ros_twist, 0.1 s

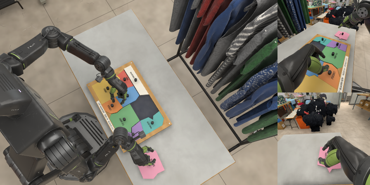R 320 -458 98, 54 -30 -79, -50 -86 -1, 17, tips 15 24 124, 15 70 125, 6 43 74, -10 40 66, -21 39 59. L 375 -128 84, -50 -33 -80, -54 84 -1, 17, tips 15 -24 125, 15 -69 126, 7 -43 74, -10 -40 66, -21 -39 60. Base. Camera 212 -477 1336, 21 24 -95, 74 -67 0

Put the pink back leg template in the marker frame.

right_twist: {linear: {x: -0.091, y: -0.013, z: -0.041}, angular: {x: -0.01, y: 0.03, z: -0.65}}
right_gripper: {position: 0.017}
right_thumb: {thumb_x: 0.000, thumb_y: 0.000, thumb_z: 0.000}
right_index: {index_x: 0.000, index_y: 0.000, index_z: 0.000}
right_middle: {middle_x: 0.000, middle_y: 0.000, middle_z: 0.000}
right_ring: {ring_x: 0.000, ring_y: 0.000, ring_z: 0.000}
right_little: {little_x: 0.000, little_y: 0.000, little_z: 0.000}
left_twist: {linear: {x: 0.063, y: 0.176, z: 0.013}, angular: {x: -0.02, y: -0.01, z: 0.70}}
left_gripper: {position: 0.017}
left_thumb: {thumb_x: 0.000, thumb_y: 0.000, thumb_z: 0.000}
left_index: {index_x: 0.000, index_y: 0.000, index_z: 0.000}
left_middle: {middle_x: 0.000, middle_y: 0.000, middle_z: 0.000}
left_ring: {ring_x: 0.000, ring_y: 0.000, ring_z: 0.000}
left_little: {little_x: 0.000, little_y: 0.000, little_z: 0.000}
cmd_vel: {linear: {x: 0.000, y: 0.000}, angular: {z: 0.00}}
